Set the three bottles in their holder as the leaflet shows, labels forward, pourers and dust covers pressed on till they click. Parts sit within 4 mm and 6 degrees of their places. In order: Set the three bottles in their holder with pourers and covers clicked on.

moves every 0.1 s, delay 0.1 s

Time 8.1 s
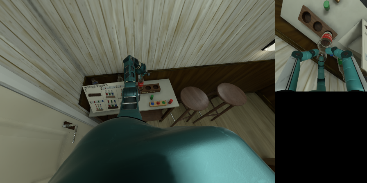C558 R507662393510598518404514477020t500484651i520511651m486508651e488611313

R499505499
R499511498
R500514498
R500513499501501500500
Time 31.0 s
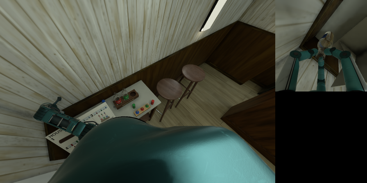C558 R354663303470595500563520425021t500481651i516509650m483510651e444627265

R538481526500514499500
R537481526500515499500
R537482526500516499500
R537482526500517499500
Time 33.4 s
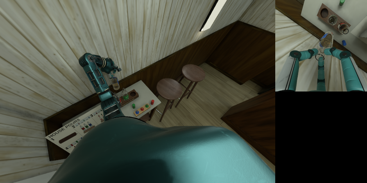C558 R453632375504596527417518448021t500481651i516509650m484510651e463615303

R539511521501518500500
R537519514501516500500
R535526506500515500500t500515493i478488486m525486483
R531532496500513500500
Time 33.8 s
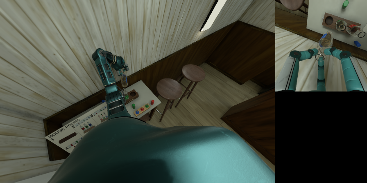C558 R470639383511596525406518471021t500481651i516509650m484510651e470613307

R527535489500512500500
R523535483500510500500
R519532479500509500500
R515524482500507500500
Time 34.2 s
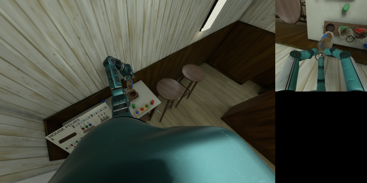C558 R482655378515596523402518488021t500481651i516509650m484509651e475621301

R510514487500504499500
R504505493
R500501497500501500500
hold
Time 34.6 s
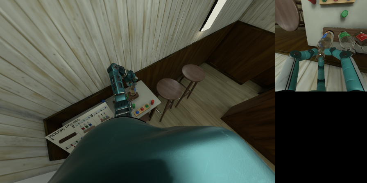C558 R486661374517596522402519493021t500481651i516509650m484509651e477624298

hold
hold
hold
R500497499
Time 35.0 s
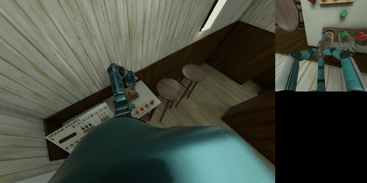C558 R486661373517596522402519494021t500481651i516509650m484509651e477624298

R500497499
R500497499
hold
hold
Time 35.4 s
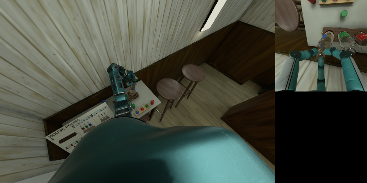C558 R486661373517596522402519494021t500481651i516509650m484509651e477624298

R500505499
R500512499
R499515500
R499514500
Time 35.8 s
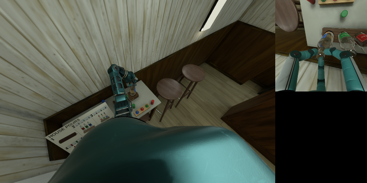C558 R486665373517596521402519494021t500481651i516509650m484509651e477625298

R500514500
R500515500
R500512499
R500508499
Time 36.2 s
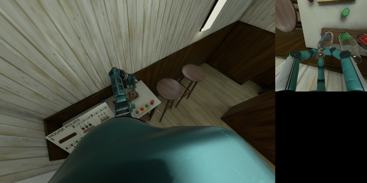C558 R486672374517596521402519494021t500481651i516509650m484509651e477625297

R500503499
R500501499t500511495i483491490m519488488
Rt500504498i494497497m507496496
Rt500499500i501500500m499500500
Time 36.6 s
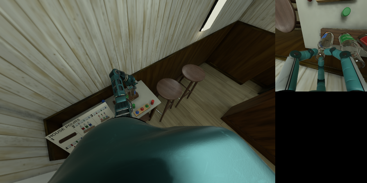C558 R486674374517596522402519494021t500481651i516509650m483510651e477626297

Rt500499500
Rt500498500i501501500m499501500
Rt500498500i502501500m499501500
Rt500496500i503502500m497502500
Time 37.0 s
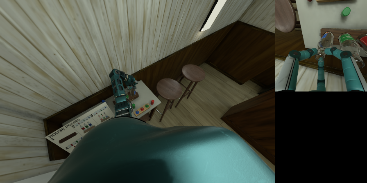C558 R485673374517596522402519494026t500478651i518510651m481511651e477626297

Ri503502500
Rt500498500i502501500
Rt500498501i502501501m498501501
Rt500497501i503502501m497501501
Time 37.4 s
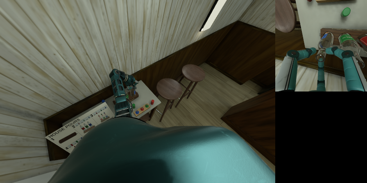C558 R486674374517596522402519494033t500475651i521512651m479512651e477626297

hold
Ri503502501m498501501
Rt500499501
Rm499501500
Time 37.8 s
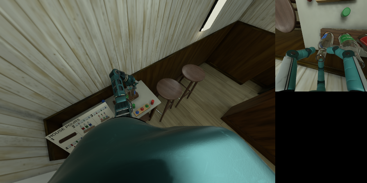C558 R485674374517596522402519494040t500472653i525514652m475514652e477626297

Rt500499500
hold
R500500501
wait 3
R500500500500493500500t500499500i501501500m499501500
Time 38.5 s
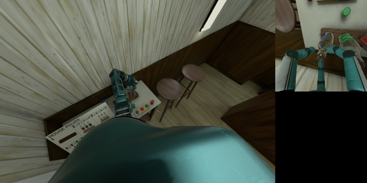C558 R486674374517596522402519494041t500471652i525514652m475514652e477625297

R500500499499487500500
R500499499499485501500t500499500
R500499499499484501500
R501500500500482500500
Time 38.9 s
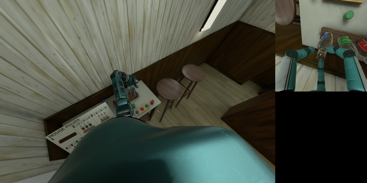C558 R485673374511597523405517472043t500470652i526515652m474515652e479629293

R501501500500478500500
R501500499500471500500
R502500499502465500500i499500500
R502500499503462500500i500500501
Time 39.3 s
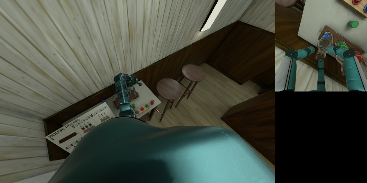C558 R485674374501597526425518436043t500470652i526515652m474515652e485635284

R502500499504461500500t500502500i498499500m502499500
R502500500505466500500t500503499i496498499m504498499
R501500500506472499500t500502500i499499499m501499500
R501500500505480499500t500502499i496498498m503498499
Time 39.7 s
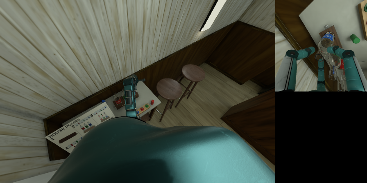C558 R485673374487595529466524409038t500472652i523513652m477514652e490639277

R501500500503488500500t500505499i493496498m506496498
R500500500501494500500t500503501i497498501m503498501
Rt500502501m502499501
Rt500502501i499499501m501499501
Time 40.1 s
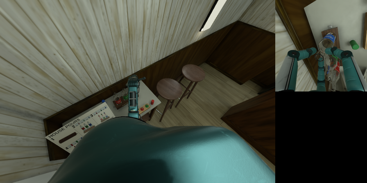C558 R486673374484594530477526406030t500476652i520511652m480512652e492639276

Rt500505500i497498500m504498500
Ri496498500
Rt500505500i499499500m504498500
Rt500502499i498499499m503499499
Rt500506497i491495496m509495496
Rt500511495i485491492m515492492
R500500500500501500500t500513494i483491491m517491491
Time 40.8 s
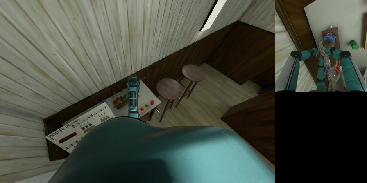C558 R486674374484594530477526406023t500480652i517510652m483510652e492639276

R500500500501506500500
R499500499501512500500
R498500499500520500500t500511495i485492492
R498500499499527500500
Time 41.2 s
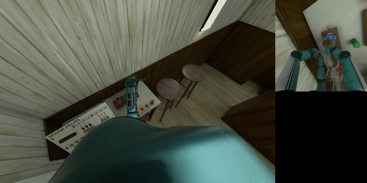C558 R486674374490594533461526412022t500481652i516509652m483510652e490640275

R497500500500531500500
R497501501500534500500
R498500501500536500500
R498500501500536500500
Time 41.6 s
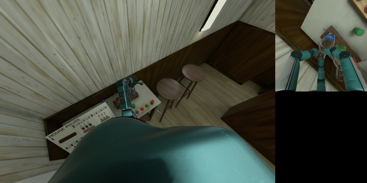C558 R485674374506594534423526441022t500481652i516509652m483510652e484637281

R498500501500536500500
R498500501500535500500
R498500501499531500500
R499500501499525500500
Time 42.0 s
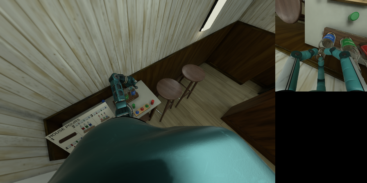C558 R485674374522594527404526486022t500481652i516509651m483510652e476628294

R499500501500518500500
R500500501500511500500
R500499500500505500500
Rt500509496i489494495m512493494
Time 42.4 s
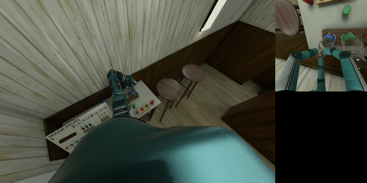C558 R485674374526594522404526504022t500481652i516509651m483510652e474623299

Rt500503499i496498499m504497498
Rt500499500i501500500m499500500
Rt500499500
Rt500498500i501501500m499501500
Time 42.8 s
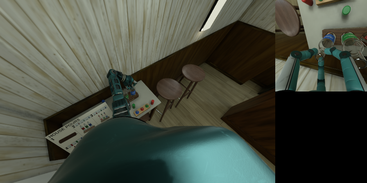C558 R485673374526594522404526504025t500479652i518510652m481511653e474623300

Rt500498500i502501500m498501500
Rt500494500i505503500m495503500
Rt500494500i507504500m495503500
Rt500495500i505503500
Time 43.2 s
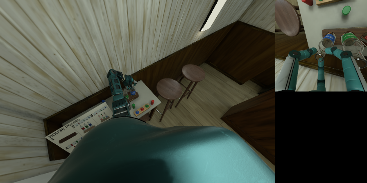C558 R485673374526594522404526504035t500474652i522513652m477513653e474623299

hold
hold
Rt500499500
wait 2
R500489500t500498500i502501500m498501500
R500479500
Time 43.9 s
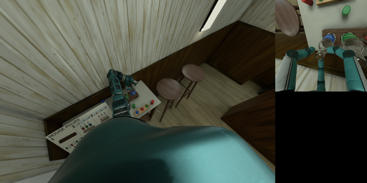C558 R485673374526594522404526504040t500471652i524514652m475514653e474623299

R502476498499501500500
R506479494499501501500
R515486485499501504500
R524497474499500507500
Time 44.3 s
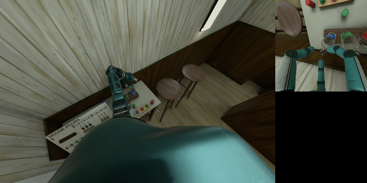C558 R487663372525594521403525505044t500469652i526515652m473515653e476625298

R529509465501498510500
R529519458503496512500
R526527456503495510500
R522533459500495505500
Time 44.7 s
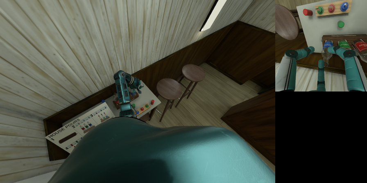C558 R498669356509597524400509501044t500469652i526515652m473515653e487638278

R518538463492496502500
R516540467485496500500
R515538472484497501500
R514533475487499503500
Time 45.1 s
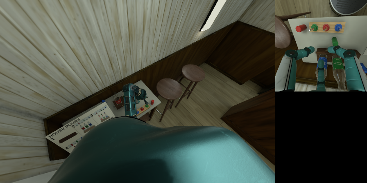C558 R506685340505599511400505494044t500469652i526515652m473515653e491642268

R511524481492500503500
R507516487496501502500
R503508494
hold
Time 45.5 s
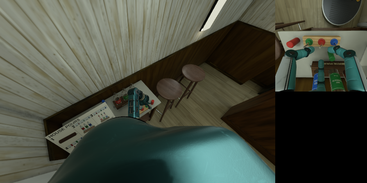C558 R510695332500600500400500494044t500469652i526515652m473515653e492643265

hold
hold
R500499500
R500506499t500501500i499499500m502499499
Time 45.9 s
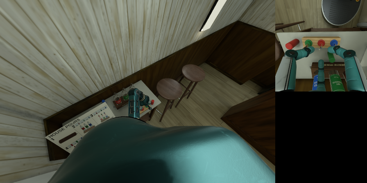C558 R510695332500600500400500494044t500469652i526515652m473515653e492643265

R500517499t500505498i494497498m507496497
R500527500t500505500i496498500m504498500
R500532501t500502500i498499500m502499500
R500531501t500506499i493496498m507496498
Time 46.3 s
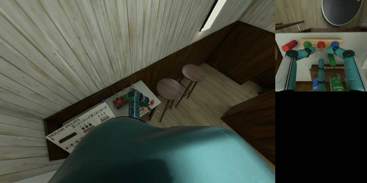C558 R510704332500600500400500494035t500474652i523513651m478513652e492643266

R500525501t500502501i498499501m502499501
R500519500t500502499i497498499m503498499
R500514499t500507498i492495497m508495497
R500508499t500501500i499500500m501500500
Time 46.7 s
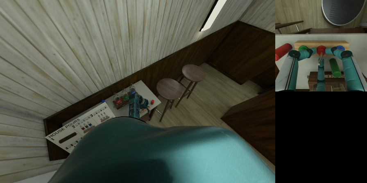C558 R510714332500600500400500494028t500477652i519511651m481511651e492642267

R500503500t500505499i495497498m505497498
hold
Rt500502499i497498499m504498499
Rt500506497i491495496m509495496
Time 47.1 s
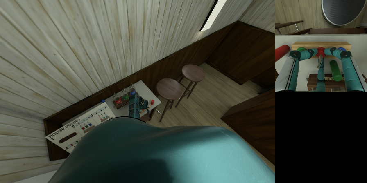C558 R510715332500600500400500494021t500480651i516509650m484509650e492642267

Rt500512494i484491491m516491491
R500497500t500515493i481489489m519489489
R500490500
R500485500
R500483500
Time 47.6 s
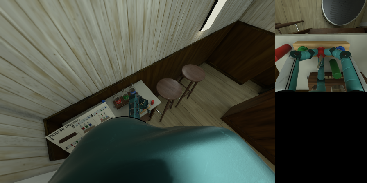C558 R510712332500600500400501494019t500482650i515509650m485509650e492643266

R500484500
R500486500
R500490500
R500495500
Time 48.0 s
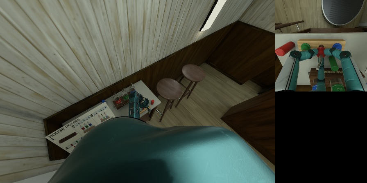C558 R510706332501600500400501494019t500482650i515509650m485509650e492643265

hold
hold
R494492503501496500500
R486482506503492500500
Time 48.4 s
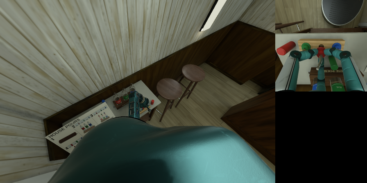C558 R509704333500600501400501492019t500482650i515509650m485509650e492643265

R477472508507488499500
R471464509511484498500
R466460510514480498500
R464458511516477498500
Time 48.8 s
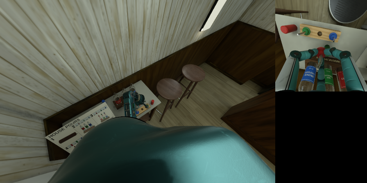C558 R497689337501599516405506469019t500482650i515509650m485509650e490644258

R462458512514476498500
R460459512509475497500
R458461512500475497500
R457463513493476496500
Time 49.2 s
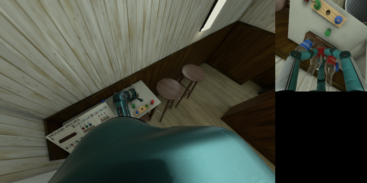C558 R480671343497596528423516438019t500482650i515509650m485509650e488644259

R454466514487476495500
R452470512484476495500
R453477511486479495500
R458485509489483496500
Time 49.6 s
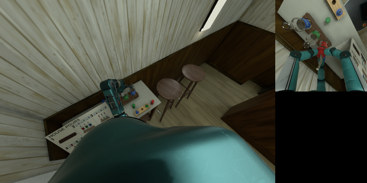C558 R460659348499600507450506414019t500482650i515509650m485509650e476637278

R468493506493488498500
R479499505497493500500
R490501503
hold
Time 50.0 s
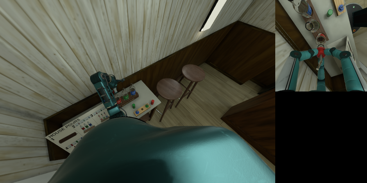C558 R449657350501600500461500408019t500482650i515509650m485509650e470632284

hold
hold
R500506500
R500511499
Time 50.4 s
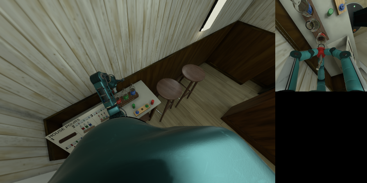C558 R449658350500600500461500408019t500482650i515509650m485509650e471633283

R500512499
R500511499
R500510500
R500509500
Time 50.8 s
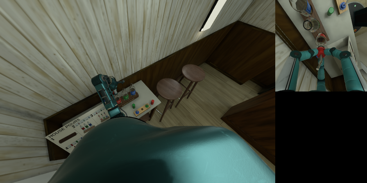C558 R449663350500600500461500408019t500482650i515509650m485509650e472634282

R500509500
R500509500
R500509500
R500509500
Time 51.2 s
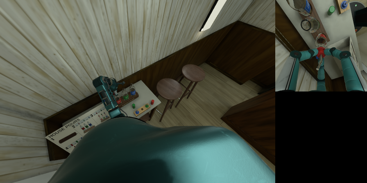C558 R449667350500600500461500408019t500482650i515509650m485509650e472635280

R500506499500499500500
hold
hold
R500503500t500513494i483490490m517491490
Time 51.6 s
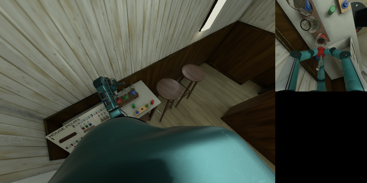C558 R449667350500600501461501408019t500482650i515509650m485509650e472635281

R500500500t500509496i487493493m513493493
Rt500503499i496497498m505498498
Rt500499500i501500500m499500500
R500500500t500499500
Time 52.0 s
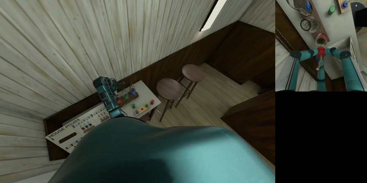C558 R449667350500600501461500408021t500480651i516509650m484509650e472635280

Rt500499500i501500500m499501500
hold
R500498500t500499500i501501500m499501500
R500488500
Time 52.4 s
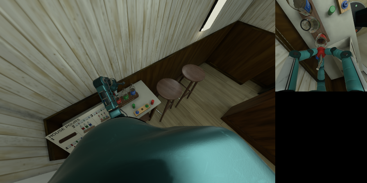C558 R449667350500600500461500408024t500479651i518510650m483510650e472635280

R500476500t500498500i501501500
R500466500t500497500i503502500m497502500
R502464498500501500500t500496501i504502501m495503501
R510471489502503500500t500494501i506504502m493504502
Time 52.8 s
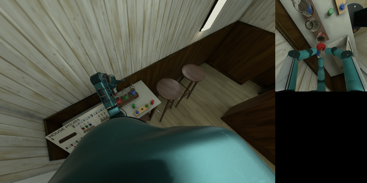C558 R450654349500600501461501408030t500476651i520512650m480511650e470632284

R520484479504505501500t500494501i506503502m494503502
R533501471509509504500
R542516467513513506500
R545529469515515506500m499501500
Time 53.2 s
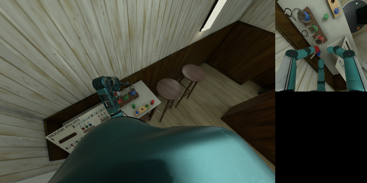C558 R462653338495599514449510415042t500470652i525515652m475514652e479640270

R543538474513517505500
R540545480506518503500
R537548485497518501500
R535550489489518499500
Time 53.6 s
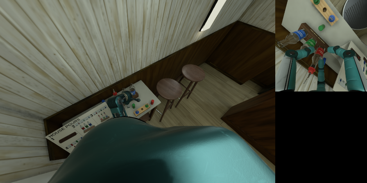C558 R480671330496597525428514432043t500470652i526515652m474515652e491645248

R534551492483518498500
R531548494484516499500
R528542494487514500500
R520530495493510500500
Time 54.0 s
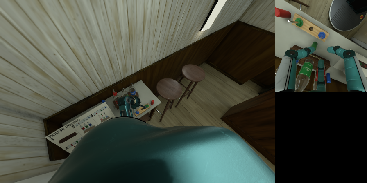C558 R494692325499600503413501450043t500470652i526515652m474515652e491645250

R512519497497506499500
R506510498499503499500
hold
hold
